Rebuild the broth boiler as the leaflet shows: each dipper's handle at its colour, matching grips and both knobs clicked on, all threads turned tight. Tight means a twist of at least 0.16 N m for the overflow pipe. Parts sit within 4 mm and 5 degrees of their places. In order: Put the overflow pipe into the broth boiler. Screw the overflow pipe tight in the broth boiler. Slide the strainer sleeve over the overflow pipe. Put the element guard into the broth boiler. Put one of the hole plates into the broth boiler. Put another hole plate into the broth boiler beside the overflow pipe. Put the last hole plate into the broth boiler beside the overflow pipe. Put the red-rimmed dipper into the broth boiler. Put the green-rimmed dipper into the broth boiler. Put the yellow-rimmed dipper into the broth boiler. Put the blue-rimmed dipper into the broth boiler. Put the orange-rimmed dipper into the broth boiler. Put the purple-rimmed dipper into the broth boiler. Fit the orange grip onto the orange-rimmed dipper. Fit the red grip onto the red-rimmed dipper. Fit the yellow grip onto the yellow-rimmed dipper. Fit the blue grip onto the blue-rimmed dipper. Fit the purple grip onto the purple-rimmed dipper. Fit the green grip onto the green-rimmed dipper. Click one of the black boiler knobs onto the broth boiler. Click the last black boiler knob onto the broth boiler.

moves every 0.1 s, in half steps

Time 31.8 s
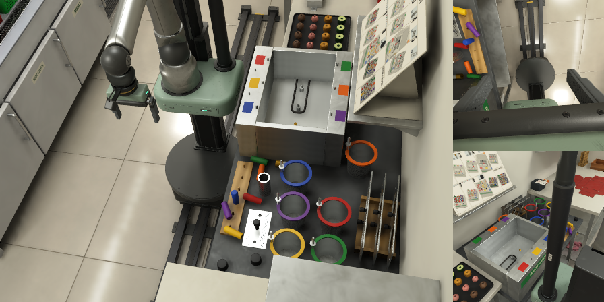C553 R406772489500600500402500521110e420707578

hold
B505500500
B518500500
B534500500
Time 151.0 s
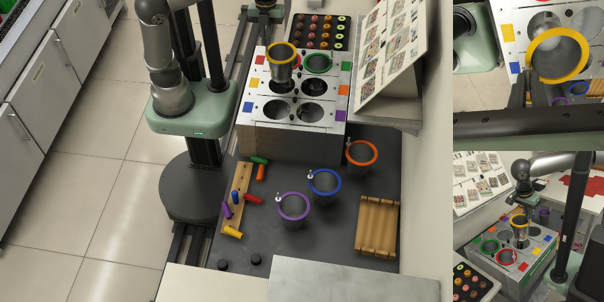C553 R504778566495598480598500478007e426711538

hold
hold
hold
hold
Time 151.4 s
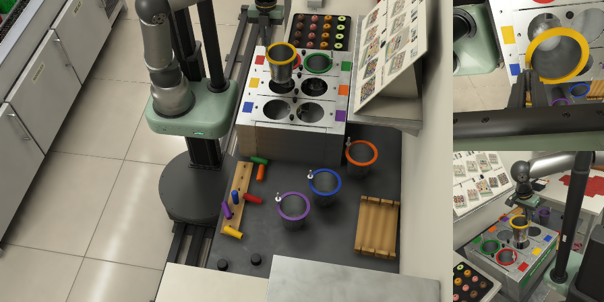C553 R504779567495598480598500479007e426710539

R501524499
R501546499
R500546500
R500538500
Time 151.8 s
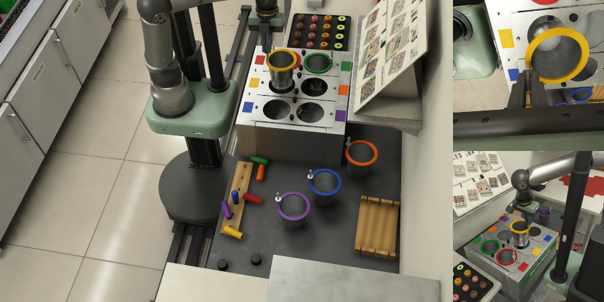C553 R504787566495598480598500479007e428710539

R500536500
R500540500
R500550500
R500562500e521504499
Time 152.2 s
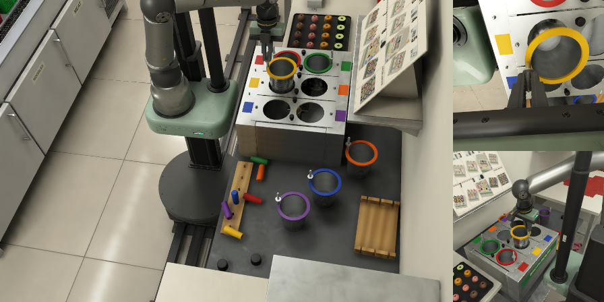C553 R504798566495598480598500479007e430711540

R500568500e528506494
R500566500e530508493
R501556501e527510493
R501544501e524508493
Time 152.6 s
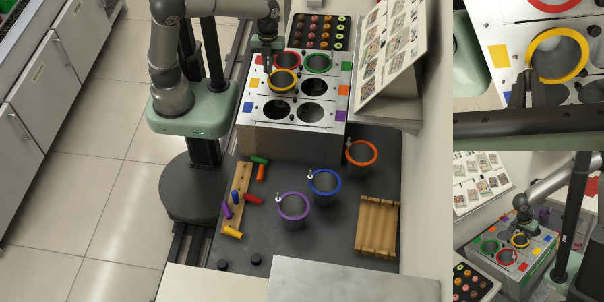C553 R504812566495598480598500479007e436712539

R500534500e518506493
R500524500
R500512500
hold
hold
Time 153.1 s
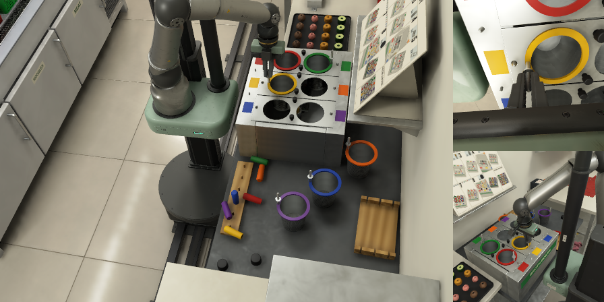C553 R504816566496598480598500479007e440714538

R500504500500500500533
hold
hold
hold
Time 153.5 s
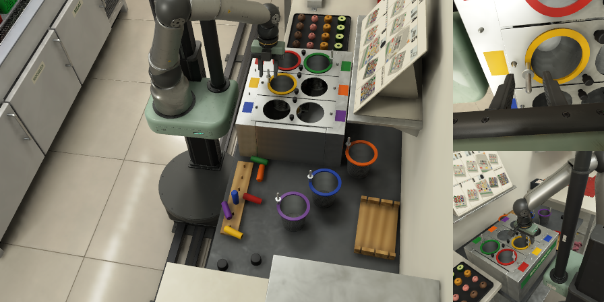C553 R504816566496598480598500479040e440714537

R500482500
R500454500
R506442483
R520452452
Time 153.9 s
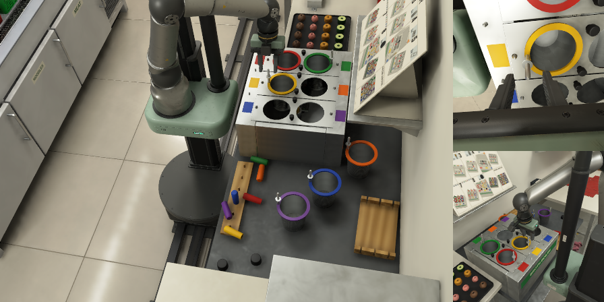C553 R505808565496598480598500479040e435712539

R533476422
R540500401
R544516391501498499500e517530435
R544522385504496499500
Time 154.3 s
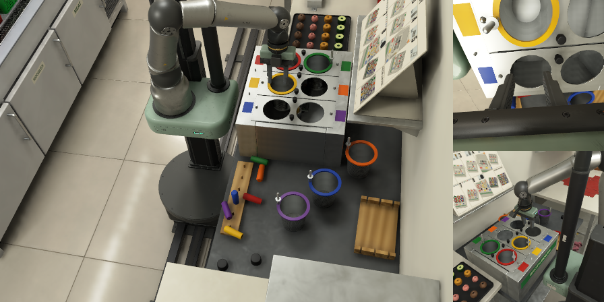C553 R513807545496598481598500479040e436716529

R544522385507496499500
R541520388510494499500
R538520388513492499500
R535522385514492497500
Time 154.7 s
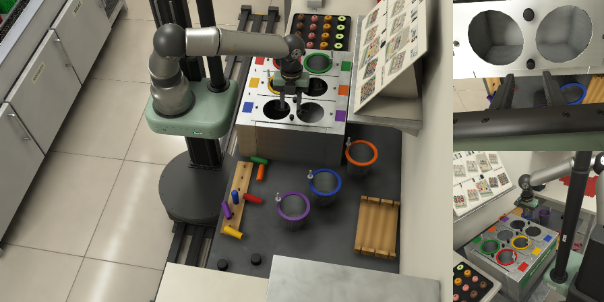C553 R522811520497599489599501484040e438726513

R534522384513494496500e506560429
R531522387511494497500e509564435
R530522385510494499500
R527522385507496499500
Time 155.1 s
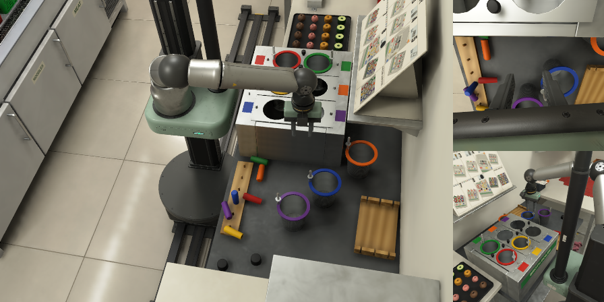C553 R529816494499600498599501489040e441740499

R523522395504498499500
R518522411501498499500
R514526435
R507530462
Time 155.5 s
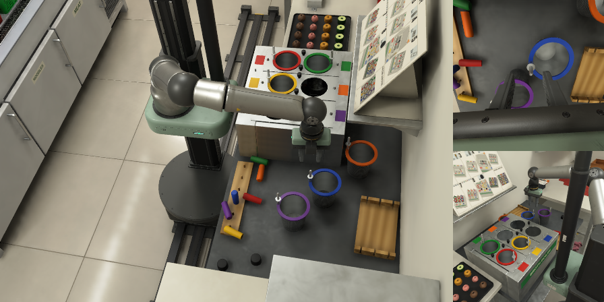C553 R533821475499600501600501490040e445750492

R503524483
hold
hold
R500500503
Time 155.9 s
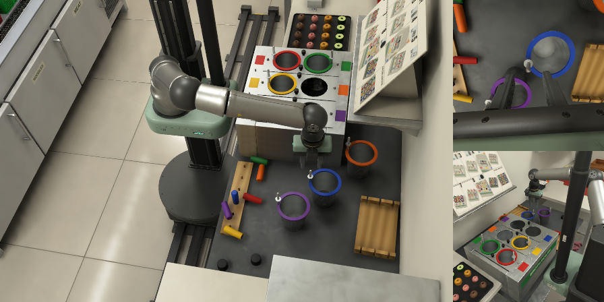C553 R533825473500600500600500490040e446752491

hold
R500514500
R500536500e500518489
R501550499
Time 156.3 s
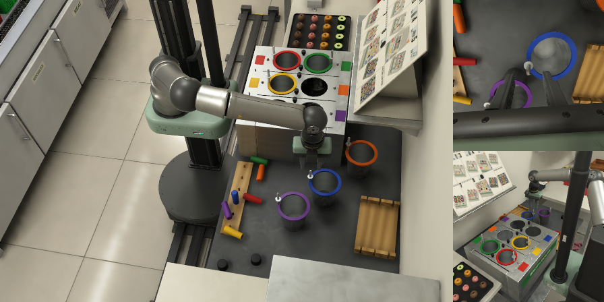C553 R533828473500600500600500490040e446753490

R501548499
R501540501
R500532500
R500520500
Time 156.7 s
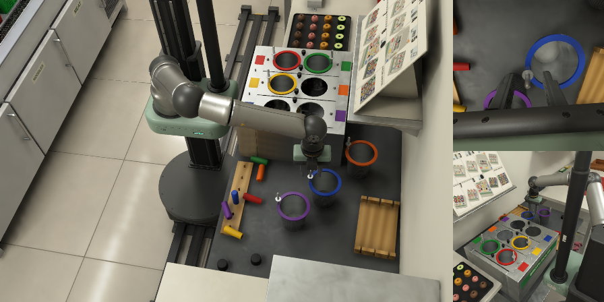C553 R533837473500600500600500490040e447757489

R500508500
hold
hold
R500500500500500500460
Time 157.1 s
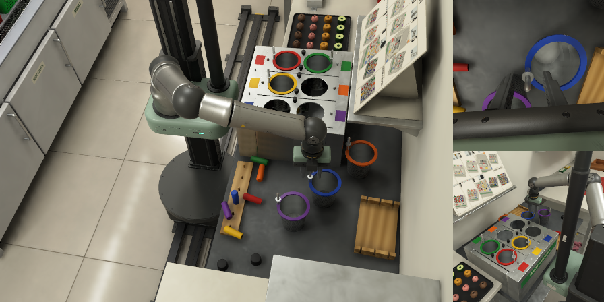C553 R533838473500600500600500490040e447757488

hold
hold
hold
R500484500
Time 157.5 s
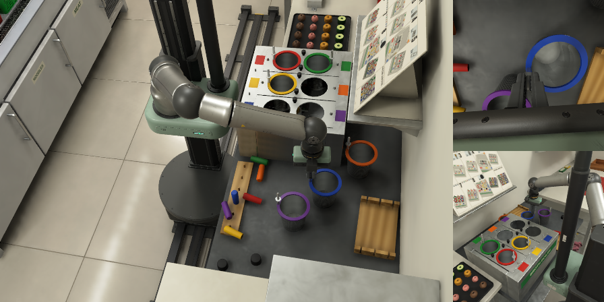C553 R533839473500600500600500490007e447757488

R500460500
R500434500
R500420500
R500416500e492472514
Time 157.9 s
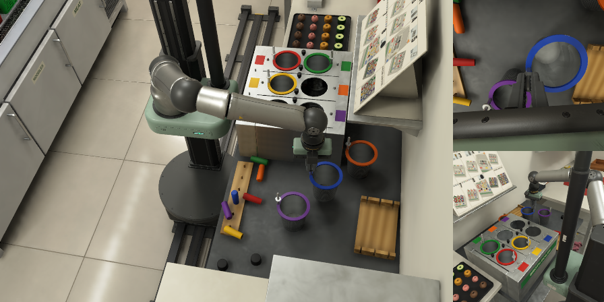C553 R533826473500600500600500490007e446752491

R500414500e493476513
R494408503
R489396508
R477392520
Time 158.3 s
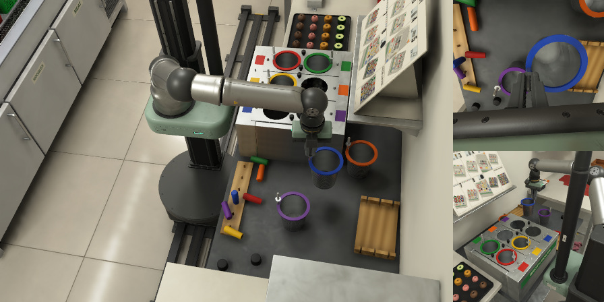C553 R532805473500600500600500490007e444745495

R463396537500502500500
R446410551
R435430565500504500500e429440537
R428450575500504500500
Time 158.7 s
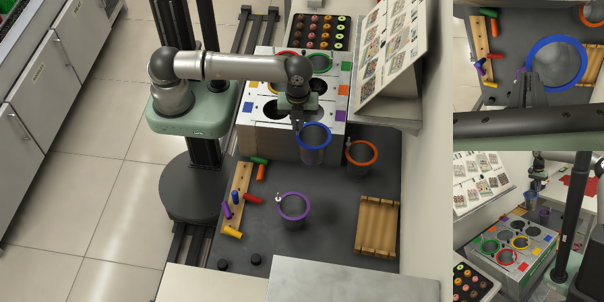C553 R521786484500600500599500488007e433732503

R424466582500504500500
R424474588500506500500
R428476592500506500500e425450569
R438476599501506501500
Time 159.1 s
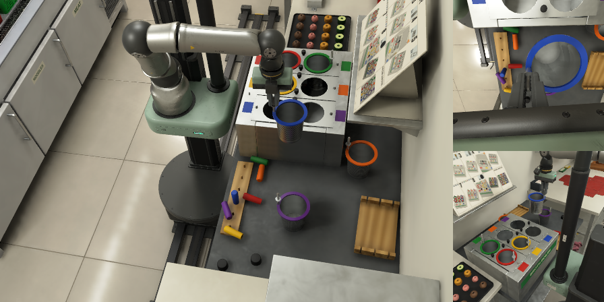C553 R505779503500600499599500485007e415719518

R450474603503506500500
R469472607
R486472610500504500500
R499486598501504501500
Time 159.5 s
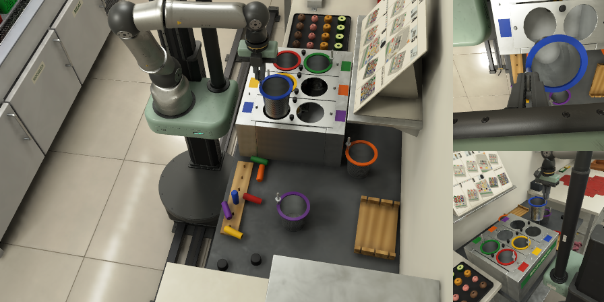C553 R498773526500600499598500481007e407713531

R503512576501504501500
R503532548
R501534524
R500524506
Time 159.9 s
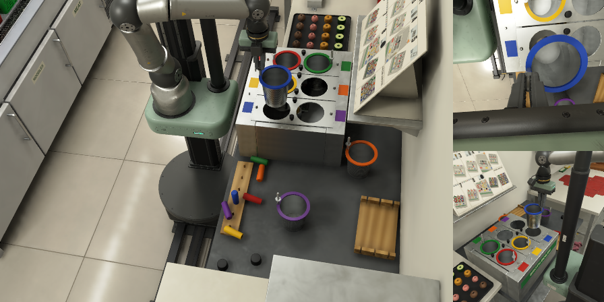C553 R498778538499600500598501479007e409711534

R500510500
hold
hold
hold
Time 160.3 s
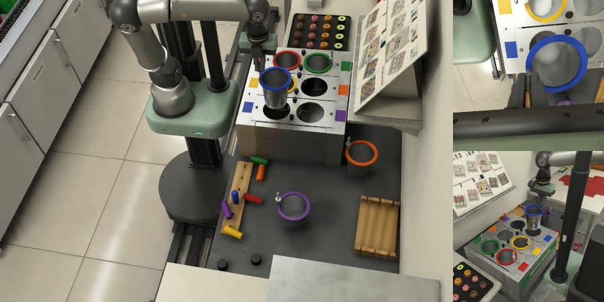C553 R498780538499600500598501479007e409711534

R500522500500504497500
R500544500500506497500
R501546499500506497500
R503540500
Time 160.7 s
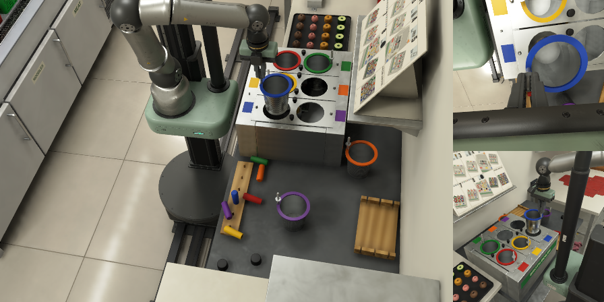C553 R498788538501600500597499476007e409711534

R500536500
R500538500
R500550500500500500500
R501562501
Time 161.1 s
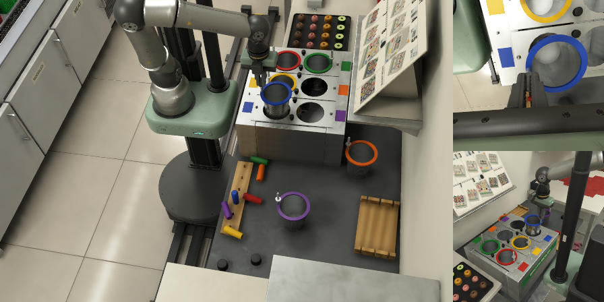C553 R498798538501600500597500476007e411711534

R500568500e527496513
R500566500
R500556500
R500546500
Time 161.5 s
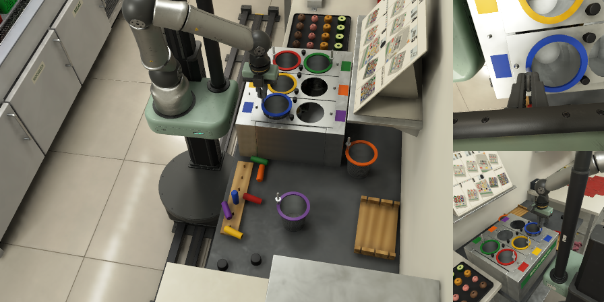C553 R498812538500600500597500476007e417711536

R500534500
R500524500
R500512500
hold
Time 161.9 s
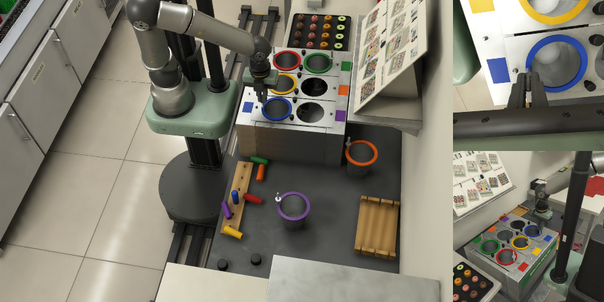C553 R498816538501600500597499476007e420711535

R500502500
hold
R500502500500500500517
hold
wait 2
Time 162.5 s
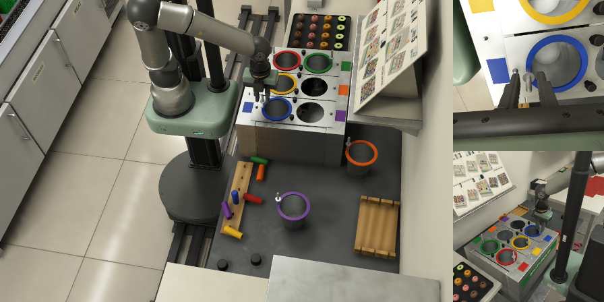C553 R498817538501600500597499476024e420711534

R499498496
R494488475
R492476449
R496472428506500500500
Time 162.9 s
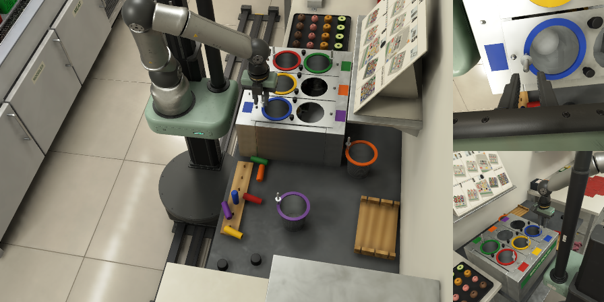C553 R497813531501600501597499476024e417712533

R510476422513498499500
R542492426523498494500
R575512436533498493500
R593526443540498492500
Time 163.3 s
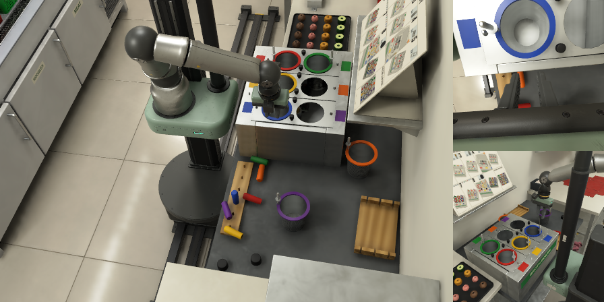C553 R508813515504598521597500477024e419722513

R598528448544498490500
R598526451547498490500
R600526451547498490500
R600526456544498490500
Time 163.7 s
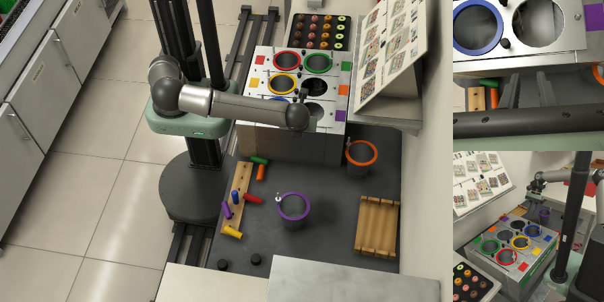C553 R530819504510584553598501479024e434749489

R598526462540498489500
R591526472534500492500
R583526479527500493500
R582526486517500494500
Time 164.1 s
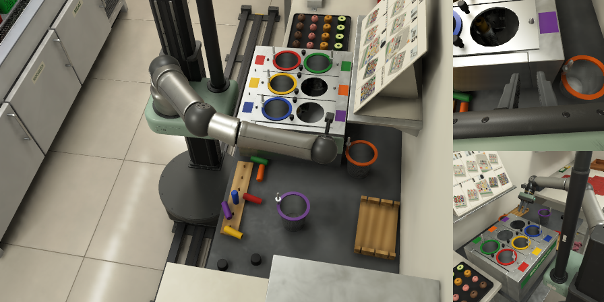C553 R549825498514568572598501481024e453773484

R579528492508500497500
R575526496
R569526499
R555520501499502499500
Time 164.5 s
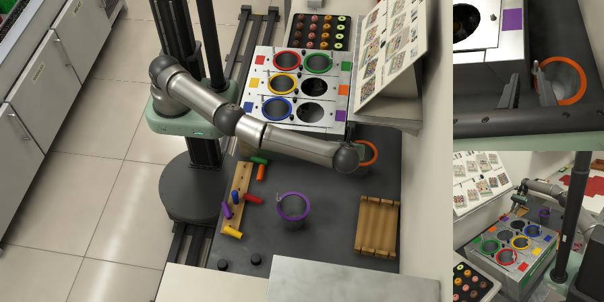C553 R564831497514566574598501481024e474787493

R538514501
R520506500
hold
hold
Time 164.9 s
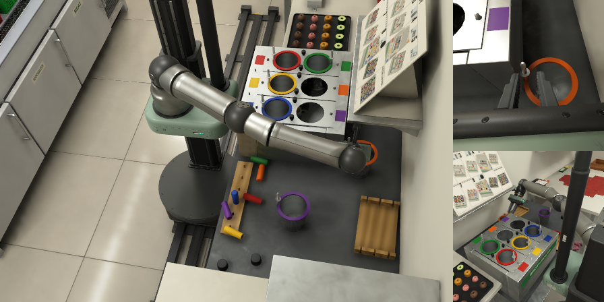C553 R568833497515566573598500480024e481791499

hold
hold
R501504507
R503510517
R504510521
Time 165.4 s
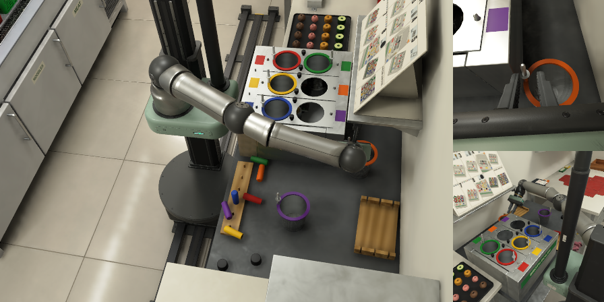C553 R569834499515566573598500480024e480791498

R504510521
R506510520
R504510516
R501506510
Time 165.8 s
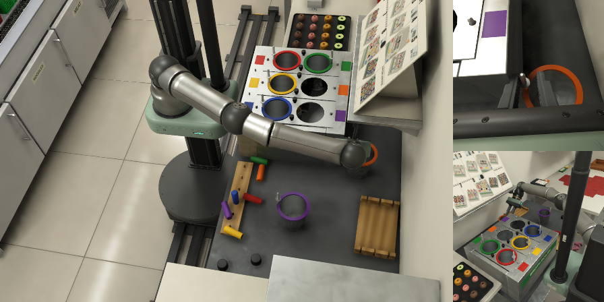C553 R570836504515566573598500480024e478790497

hold
hold
hold
R500500500500500500476
hold
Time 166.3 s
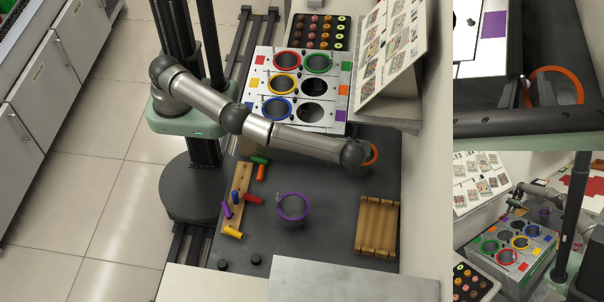C553 R570836504515566573598500480019e478790497

hold
hold
R499494496500504500500
R497486489500510500500
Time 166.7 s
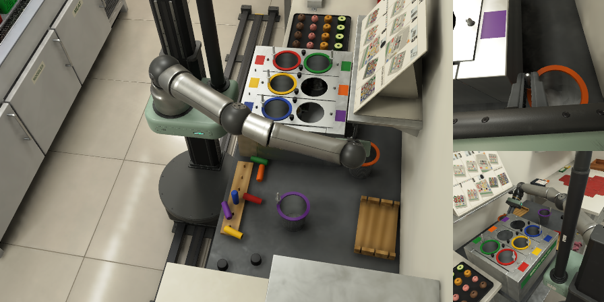C553 R570836504515567573598500479007e477789496

R496482479496524501500
R496490473489542503500e422448450
R489490469483558506500e404422452
R483490472480566511500
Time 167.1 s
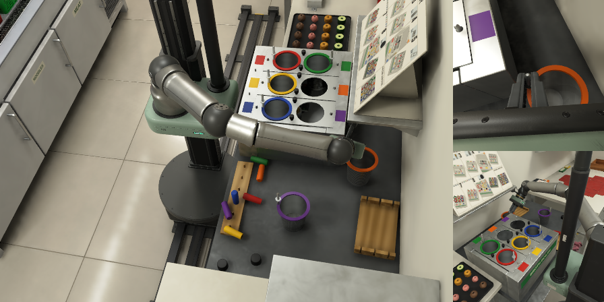C553 R568833498533572560587500451007e463778488

R479490476477570517500
R476488482479570521500
R470482484483570523500
R466480489487570521500
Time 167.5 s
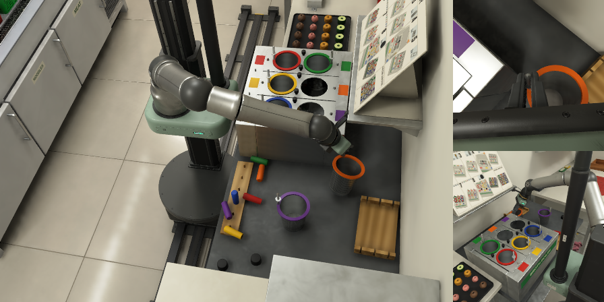C553 R563831494545585527550501414007e453751495

R462458496493562516500
R459426510497550508500
R460402514499546504500
R470392513499546501500
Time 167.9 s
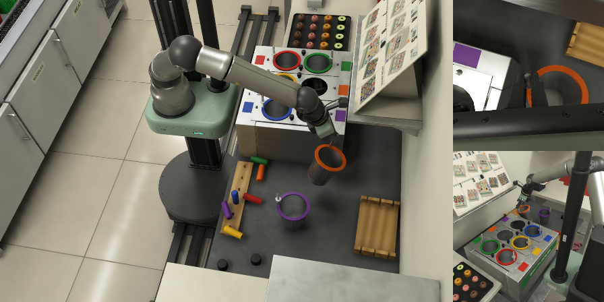C553 R554816495545589505510500401007e447729513

R480390508499550499500
R483388506500554494500
R484388513497558489500
R487392524494560486500
